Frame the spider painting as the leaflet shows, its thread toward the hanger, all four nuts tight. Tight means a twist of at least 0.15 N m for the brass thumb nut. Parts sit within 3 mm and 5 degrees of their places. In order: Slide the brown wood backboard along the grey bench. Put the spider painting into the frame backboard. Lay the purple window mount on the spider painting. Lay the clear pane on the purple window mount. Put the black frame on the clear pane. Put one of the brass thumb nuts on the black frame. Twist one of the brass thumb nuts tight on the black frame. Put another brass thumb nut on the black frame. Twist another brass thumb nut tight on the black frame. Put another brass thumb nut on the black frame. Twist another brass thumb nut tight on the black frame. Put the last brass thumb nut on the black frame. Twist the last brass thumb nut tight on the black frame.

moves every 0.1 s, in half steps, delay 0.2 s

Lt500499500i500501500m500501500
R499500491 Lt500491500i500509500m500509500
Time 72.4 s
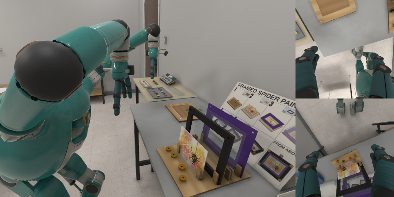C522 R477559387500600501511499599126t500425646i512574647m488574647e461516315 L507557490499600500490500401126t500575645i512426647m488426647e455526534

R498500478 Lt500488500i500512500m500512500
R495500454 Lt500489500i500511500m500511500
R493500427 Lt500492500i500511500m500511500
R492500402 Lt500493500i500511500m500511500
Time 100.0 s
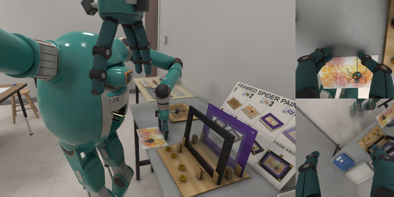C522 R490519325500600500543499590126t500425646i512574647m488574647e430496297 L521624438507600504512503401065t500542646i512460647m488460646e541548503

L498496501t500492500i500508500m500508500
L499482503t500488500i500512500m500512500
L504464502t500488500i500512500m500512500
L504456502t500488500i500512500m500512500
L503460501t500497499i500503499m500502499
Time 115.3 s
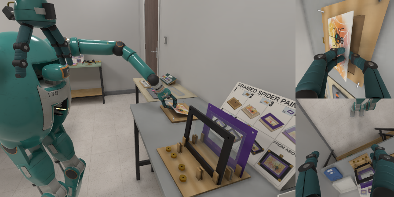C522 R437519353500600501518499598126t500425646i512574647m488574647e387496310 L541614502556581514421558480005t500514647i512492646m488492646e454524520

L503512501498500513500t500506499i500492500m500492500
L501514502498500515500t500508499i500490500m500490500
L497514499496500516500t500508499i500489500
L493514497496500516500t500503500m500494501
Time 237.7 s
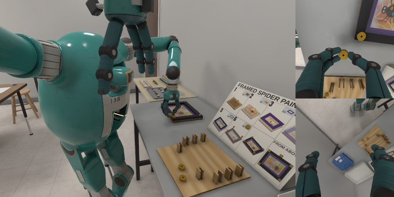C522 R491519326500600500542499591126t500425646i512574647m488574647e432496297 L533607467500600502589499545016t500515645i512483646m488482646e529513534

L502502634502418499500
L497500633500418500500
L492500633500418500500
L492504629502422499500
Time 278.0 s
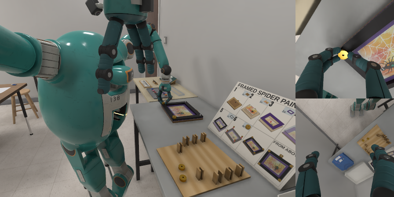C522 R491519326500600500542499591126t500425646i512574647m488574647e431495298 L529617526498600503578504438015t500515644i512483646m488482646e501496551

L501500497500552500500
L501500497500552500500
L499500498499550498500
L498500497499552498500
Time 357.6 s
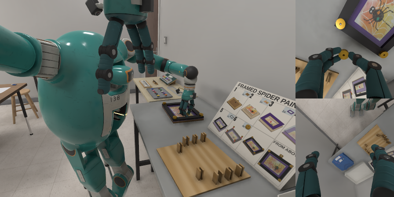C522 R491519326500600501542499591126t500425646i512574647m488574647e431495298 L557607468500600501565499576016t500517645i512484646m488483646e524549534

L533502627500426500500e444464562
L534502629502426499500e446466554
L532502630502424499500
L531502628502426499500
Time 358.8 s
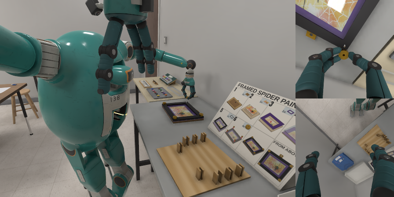C522 R491519326500600500542499591126t500425646i512574647m488574647e431495298 L573611537499600501436499577016t500517645i512484646m488483646e504534555

hold
hold
hold
L494502494499500498500
L488506488497500499500
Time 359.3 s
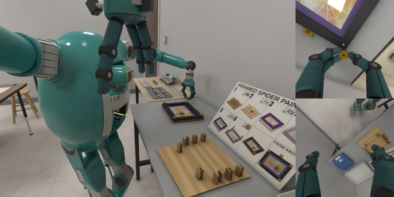C522 R491519326500600500542499591126t500425646i512574647m488574647e431495298 L574612538500600502435499576016t500517645i512484646m488483646e504535554

L486508488496500498500
L486508488496500498500
L490510492
L498510497498500501500
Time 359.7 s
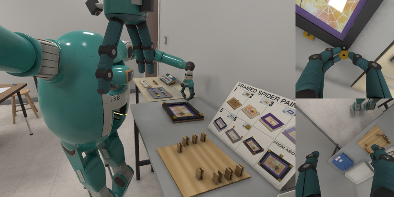C522 R491519326500600500542499591126t500425646i512574647m488574647e431495298 L571613535501600500435501576016t500517645i512484646m488483646e501535556

L502510499
L500508500
hold
Lt500489496i500509497m500508498
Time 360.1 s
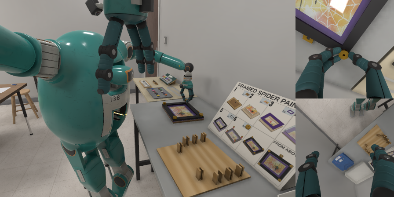C522 R491519326500600500542499591126t500425646i512574647m488574647e431495298 L571615535501600499435502576016t500517645i512484646m488484646e501536555

hold
hold
hold
L500500500500504500500
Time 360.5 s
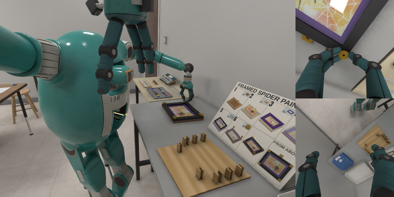C522 R491519326500600500542499591126t500425646i512574647m488574647e431495298 L571616535501600499435501576017t500517645i512483646m488483647e501536555

L500500500500526500500
L500502500502554499500t500490496i500508497m500508497
L500502500501574497500
L500502500501582497500t500491497
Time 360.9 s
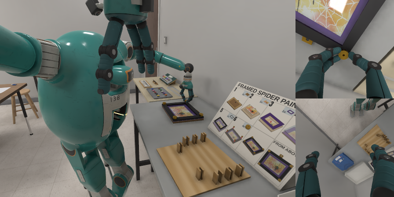C522 R491519326500600500542500591126t500425646i512574647m488574647e431495298 L571616535500600499446501584017t500517645i512483646m488483647e502536555

L500502500501586497500t500492497i500506498m500506498
L500502500501588497500t500491497i500507498m500507498
L499502498502588499500t500490496i500508497
L499502498502588499500t500489496i500509497m500509497
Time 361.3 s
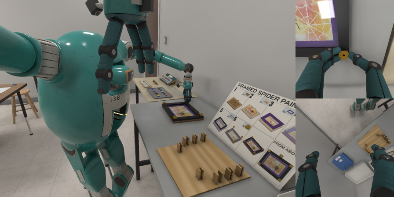C522 R491519326500600500542499591126t500425646i512574647m488574647e431495298 L571616535501600499505501600017t500517645i512483646m488483646e502535555

L500502500501590497500
L500502500501590497500
L500502500502588499500
L500502500502588499500
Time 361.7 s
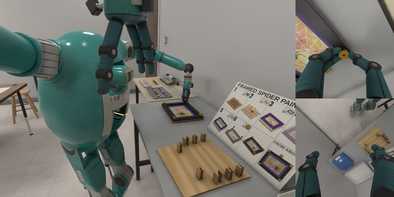C522 R491519326500600500542499591126t500425646i512574647m488574647e431495298 L571616535501600498565500576017t500517645i512484646m488483646e502534555

L498502501501588497500
L498502501501588497500
L498502501501588497500
L500502500501588497500
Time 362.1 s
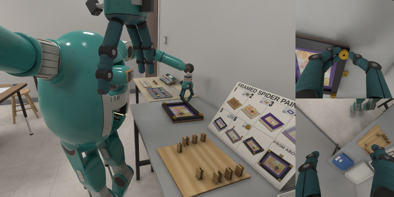C522 R491519326500600500542499591126t500425646i512574647m488574647e431495298 L571616534501600498598499521017t500517645i512484646m488483646e503533555

L500502500502588496500
L501500502502588496500i500508498m500507498
L501500502501588497500
L501502502502588499500
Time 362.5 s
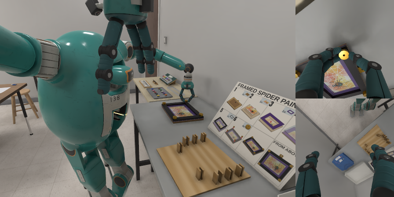C522 R491519326500600500542499591126t500425646i512574647m488574647e431495298 L571616534501600498590498457017t500517645i512484646m488484646e503532555

L501500502501588497500
L501500502501588497500
L501500502501588497500
L503502501501588497500
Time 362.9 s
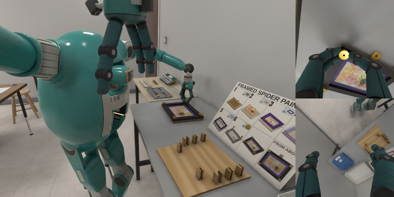C522 R491519326500600500542499591126t500425646i512574647m488574647e431495298 L571616534500600498545498411017t500518645i512484646m488484646e504532555

L503502501501588497500
L503500501501588497500
L503500501501588497500
L503500501500588496500
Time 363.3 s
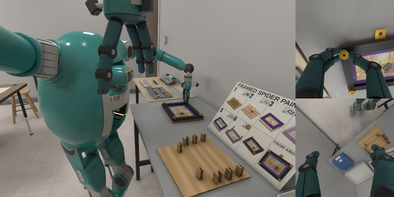C522 R491519326500600500542499591126t500425646i512574647m488574647e431495298 L571616534500600498482498402017t500518645i512484646m488484646e504531555

L503502501500588496500
L503502501501588497500
L501500502501588497500
L500502500501588497500
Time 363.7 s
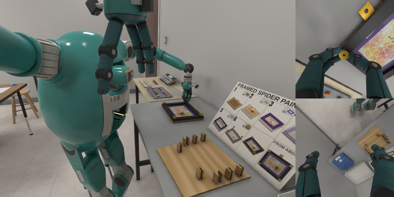C522 R491519326500600500542499591126t500425646i512574647m488574647e431495298 L571616534501600498426499433017t500518645i512484646m488484646e504531555

L502502499501588497500
L502502499501590497500
L502502499502570499500
L502500499502534499500
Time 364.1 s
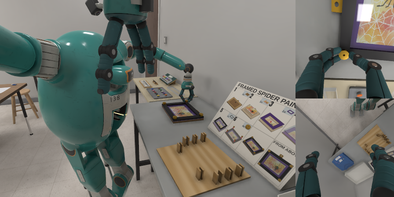C522 R491519326500600500542499591126t500425646i512574647m488574647e431495298 L571616534501600498400501492017t500517645i512484646m488484646e504530555

hold
hold
Lt500491497i500506498m500505499
L502502499498498501500t500497499i500502499m500502499
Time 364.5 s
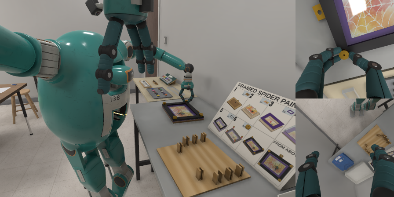C522 R491519326500600500542499591126t500425646i512574647m488574647e431495298 L571616534501600499401501516017t500517645i512484646m488484646e504530555

L500500500498496501500t500501500i500499500m500499500
L499500498500492500500t500502500i500498500m500498500
L499498498500474500500t500503500i500497500m500497500
L500494500500452500500t500503500i500496500m500496500
L500494500499422503500t500503500
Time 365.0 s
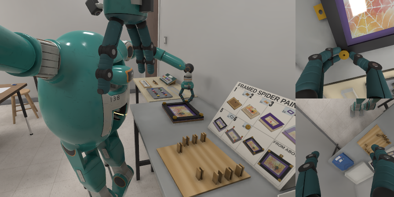C522 R491519326500600500542499591126t500425646i512574647m488574647e431495298 L571616534501600499401501510021t500520645i512482647m488481647e504530555

L500496500499398503500i500497500
L501498497499388503500
L502500499499386503500
L500500500498384501500
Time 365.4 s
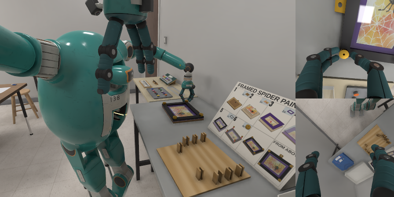C522 R491519326500600500542499591126t500425646i512574647m488574647e431495298 L571615534501600499413500451028t500523645i512478647m488478647e504529555

L500500500498386501500
L502500499499388503500e500510500
L502502499498386504500
L501502502499384503500
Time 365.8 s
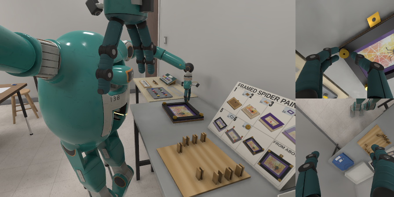C522 R491519326500600500542499591126t500425646i512574647m488574647e431495298 L571615534501600499479500402028t500523645i512478647m488478647e504529555

L504496502500386500500
L500500500498386501500
L500500500498386504500
L501500502498384504500
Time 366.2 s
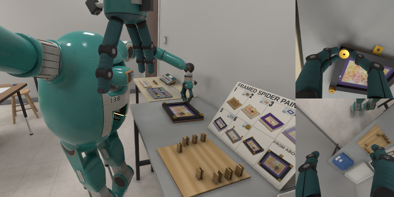C522 R491519326500600500542500591126t500425646i512574647m488574647e432496297 L571615534501600499560499420028t500523645i512478647m488478647e504529555

L501500502499386503500
L499500503499386503500
L499500503499386503500e496506500
L498502501499386503500
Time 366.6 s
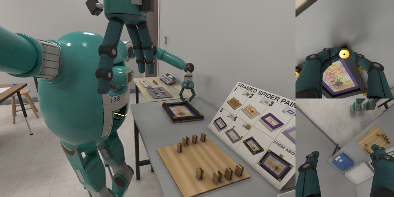C522 R491519326500600500542499591126t500425646i512574647m488574647e432496297 L572615534501600499600499492028t500523645i512478647m488478647e505529555

L498500501499386503500
L497504502499386503500
L500498500498386501500
L500498500498386501500
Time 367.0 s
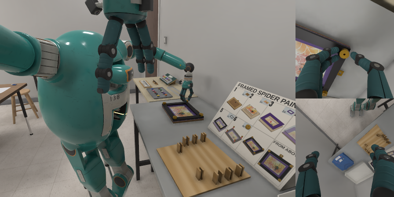C522 R491519326500600501542499591126t500425646i512574647m488574647e431495298 L571615535500600499572500570028t500523645i512478647m488478647e504530555

L498500501498386504500
L498502501498386504500
L498504501499386503500
L497506499499386503500
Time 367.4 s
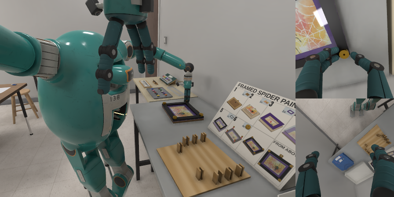C522 R491519326500600500542499591126t500425646i512574647m488574647e431495298 L571615535500600499495501600028t500523645i512478647m488478647e504530555

L497504499499392503500
L497502499498434501500
L500500500500476500500
L500500500500496500500
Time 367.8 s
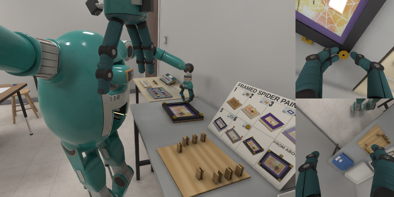C522 R491519326500600500542499591126t500425646i512574647m488574647e431495298 L570616535500600499426501567028t500523645i512478647m488478647e504530555

hold
L500502500
L501506502
L501512502
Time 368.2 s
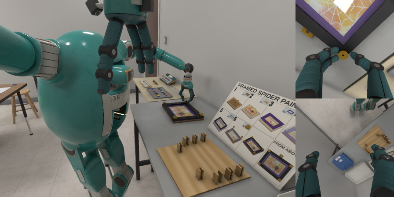C522 R491519326500600500542499591126t500425646i512574647m488574647e431495298 L570616535501600499423501564028t500523645i512478647m488478647e504530555

L503510501
L501508502
Li500498501
hold
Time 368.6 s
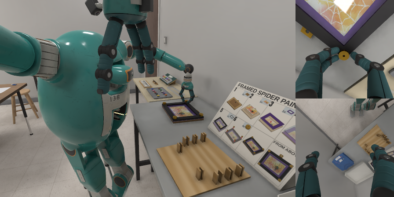C522 R491519326500600501542499591126t500425646i512574647m488574647e431495298 L571617535501600498423502564027t500523645i512479645m488478647e504531555

Li500497502
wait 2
L498502501t500496499i500500501m500503499
L498496501t500493498i500503500m500505499
L498496501t500490497i500506498m500508498
Lt500491497i500507498m500508498
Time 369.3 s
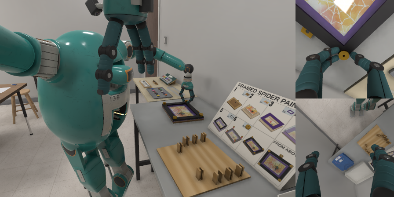C522 R491519326500600501542499591126t500425646i512574647m488574647e431495298 L571617535501600498423502564023t500520645i512479646m488480646e504531555

Lt500494499
L500498500500504500500
L500498500500526500500t500494498i500505499
L500500500502552499500t500493498i500506499m500507499
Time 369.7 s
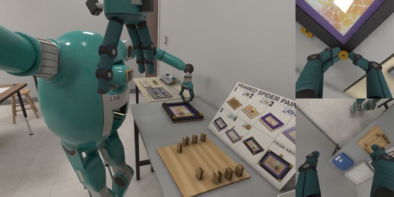C522 R491519326500600500542500591126t500425646i512574647m488574647e431495298 L571617535501600499424501565018t500517644i512482646m488482646e504530555

L501500502501578497500m500507498
L501500502501596497500t500492497i500506498m500508498
L500500500502604496500i500507498
L500500500502606496500
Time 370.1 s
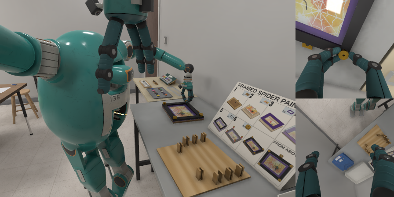C522 R491519326500600500542499591126t500425646i512574647m488574647e431495298 L571617535501600498468502595017t500517645i512482646m488482646e504530555

L500500500502606496500t500491497
L500500500501606497500
L500500500501606497500
L502500499502606496500
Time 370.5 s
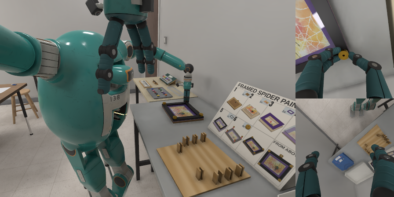C522 R491519326500600500542499591126t500425646i512574647m488574647e431495298 L571617535501600499544501590017t500517645i512483646m488483646e504530555

L502500499502606496500
L502498499502608496500
L502500499501606497500
L502500499501606497500
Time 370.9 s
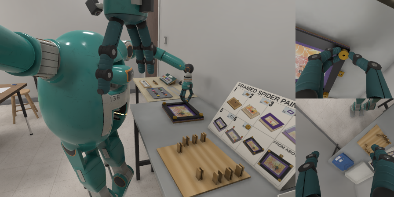C522 R491519326500600500542499591126t500425646i512574647m488574647e431495298 L572617535502600498595499532017t500517645i512483646m488483646e504529555

L500500500502606496500
L500500500501606495500e497506502
L500500500501606497500
L500500500501606497500
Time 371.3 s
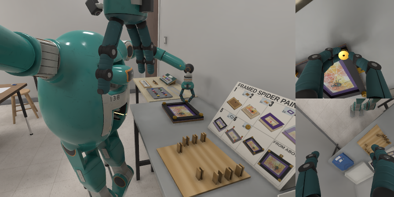C522 R491519326500600500542499591126t500425646i512574647m488574647e431495298 L572617534502600498590498456017t500517645i512483646m488483646e504530555

L500500500501606495500
L500500500501606495500
L500500500501606497500
L500500500501606497500
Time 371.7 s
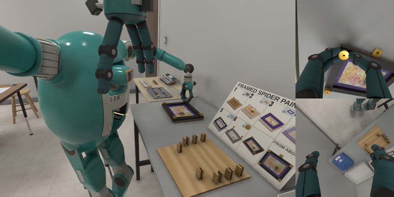C522 R491519326500600500542499591126t500425646i512574647m488574647e431495298 L571617534501600497532497405017t500517645i512483646m488483646e504530555

L500500500502606496500t500490496i500505499
L500500500502606496500
L500498500501606497500
L500500500501606497500
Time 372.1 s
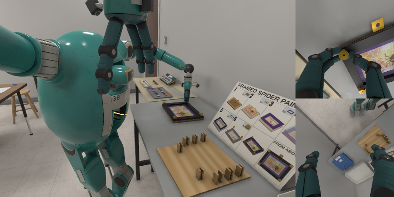C522 R491519326500600500542499591126t500425646i512574647m488574647e431495298 L571617534500600498456498410017t500517645i512483646m488483646e505530555

L500500500501606497500
L500498500501608497500
L500500500501606497500
L500500500501598497500
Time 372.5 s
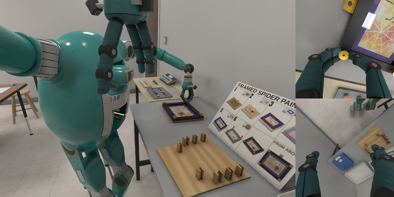C522 R491519326500600500542500591126t500425646i512574647m488574647e431495298 L571617534500600498405499469017t500517645i512483646m488483646e505530554

L500500500501562497500e497506502
L499500498500522500500
L499500498500504500500
hold
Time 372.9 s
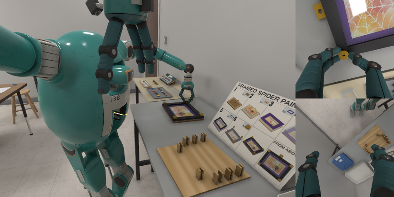C522 R491519326500600501542500591126t500425646i512574647m488574647e432496297 L571617534500600498401500515017t500516645i512483646m488483646e505530555

hold
Lt500493497i500504498m500506498
L500498500500498500500t500498499i500502499m500502499
L500498500500496500500t500501500i500499500m500499500
L500496500500492500500t500502500i500498500m500498500
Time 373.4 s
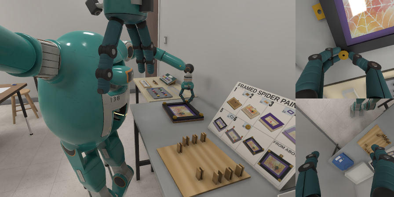C522 R491519326500600500542500591126t500425646i512574647m488574647e431496298 L571617534501600498401501515017t500517645i512482646m488483646e504530555

L500494500499474503500t500503500i500497500m500497500
L499494498499450503500t500503500i500497500m500497500
L499496498499420503500
L500496500499398503500t500502500i500498500
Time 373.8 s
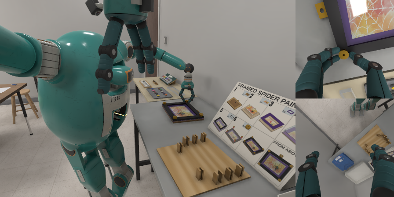C522 R491519326500600500542499591126t500425646i512574647m488574647e431496298 L571616534500600498400500500023t500520645i512480646m488480647e505530555

L500498500499386503500t500502500
L500500500499384503500
L502500499499384503500
L502500499499386503500
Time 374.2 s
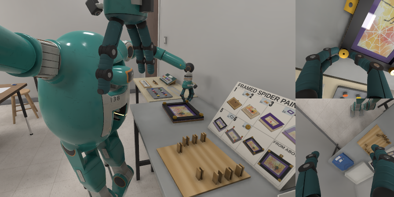C522 R491519326500600500542499591126t500425646i512574647m488574647e432496298 L571615534500600498427499432027t500522645i512478646m488478647e505529555

L502500499499384503500t500501500
L502500499499384503500e500504500
L502500499499384503500
L500502500499384503500
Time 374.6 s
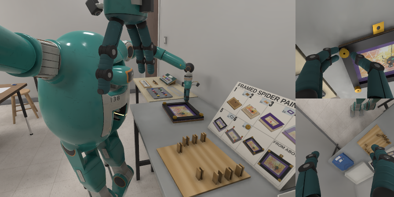C522 R491519326500600500542499591126t500425646i512574647m488574647e432496298 L571615534501600498504498400028t500523645i512478646m488478647e505529555

L501500502499384503500
L501500502498384504500
L501500502498384504500
L501500502499384503500e500506500
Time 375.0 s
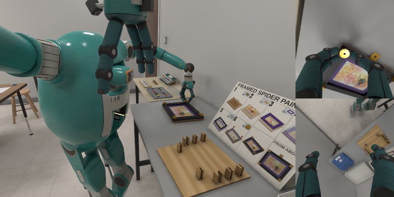C522 R491519326500600500542499591126t500425646i512574647m488574647e432496298 L572615534501600499578499438029t500524645i512478646m488478647e505529555

L501500502499384503500
L498500501499384503500
L499500503500384504500
L499500503500382504500
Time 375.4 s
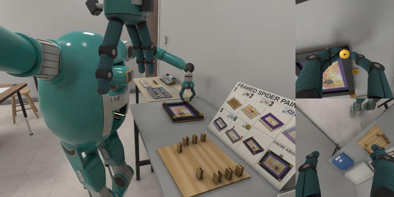C522 R491519326500600500542499591126t500425646i512574647m488574647e432496297 L572615534501600498598499518029t500524645i512478646m488478647e505529555

L498500501499382503500
L498500501499384503500
L498500501498384504500
L498500501499384503500
